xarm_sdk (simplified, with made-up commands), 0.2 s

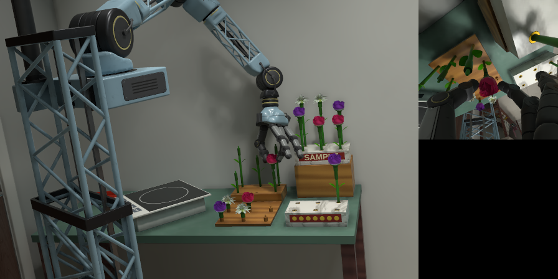R 645 -32 170, -25 -14 -96, -1 -99 15, 40, tips 0 -32 176, 30 105 171, 0 31 178, -30 105 171. Camera -715 -1321 666, 63 75 -21, 74 -66 -13
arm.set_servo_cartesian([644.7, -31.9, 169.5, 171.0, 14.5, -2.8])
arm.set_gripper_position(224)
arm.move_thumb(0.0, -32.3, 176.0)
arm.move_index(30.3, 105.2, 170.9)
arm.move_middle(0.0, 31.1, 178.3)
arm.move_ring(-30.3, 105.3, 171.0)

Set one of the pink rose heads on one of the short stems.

arm.set_servo_cartesian([643.1, -31.6, 166.5, 171.0, 14.4, -2.9])
arm.set_gripper_position(139)
arm.move_thumb(0.0, -27.2, 174.9)
arm.move_index(30.3, 105.4, 171.2)
arm.move_middle(0.0, 22.8, 176.4)
arm.move_ring(-30.3, 105.7, 170.4)
